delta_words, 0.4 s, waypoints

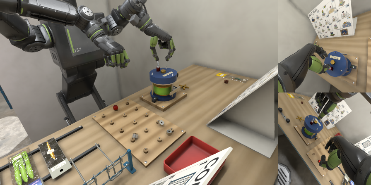R -105 234 623, 0 100 1, 92 0 -40, 13, tips 18 27 106, 18 67 108, 6 43 74, -10 40 66, -22 39 60. L 83 209 656, 5 100 6, -99 5 10, 26, tips 15 -26 125, 24 -67 125, 6 -67 125, -10 -40 66, -22 -39 59. Base. Camera 408, -3 49 87, 100 7 0

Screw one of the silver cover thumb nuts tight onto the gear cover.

R right 0 open 1t500499500i500501500m500500500r500500500l500500499 L left 6 down 26 near 152 tipnear 2 cw 16 tipleft 2 close 1t500500500i500500500m500500500r500500500l500500500 B500500500
